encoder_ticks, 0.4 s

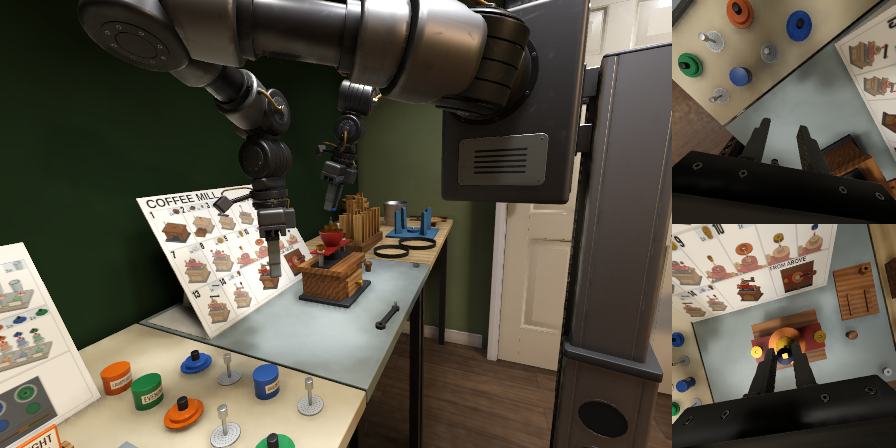R joints 113 -4 -109 108 -68 -3 12, 485 19 1112, 32 4 -95, 16 -99 1, 22. L joints 106 47 -120 129 -69 -3 39, 408 311 1032, 0 0 -100, 77 -64 0, 38. Torso joints 854. Base. Camera -33 698 1227, 58 -79 -19, -81 -59 -4
3333,2006,803,3278,1280,2017,2185,22,3254,2582,686,3514,1261,2017,2490,38,854,0,0,2048

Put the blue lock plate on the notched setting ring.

3303,2006,786,3264,1295,1987,2163,12,3254,2582,686,3514,1261,2017,2490,38,854,0,0,2048
